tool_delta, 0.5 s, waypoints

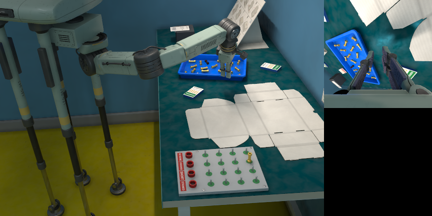R 244 736 1464, 6 93 37, -49 35 -80, 22. Base. Camera 839, -3 53 85, 100 7 0

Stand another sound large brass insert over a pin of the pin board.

R432372597467481533500 B500500500
